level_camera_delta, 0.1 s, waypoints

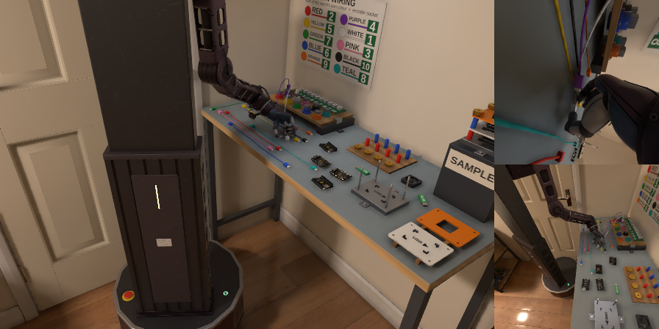R 151 639 1207, 21 65 -74, 95 5 31, 11, tips 14 22 91, 14 56 92, 5 36 62, -8 34 55, -18 33 50. Base. Camera 1446, 0 53 85, 100 -1 0

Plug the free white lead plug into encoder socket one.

R500501500500500500499t500500500i500499500m500500500r500500499l499500499 B500500501
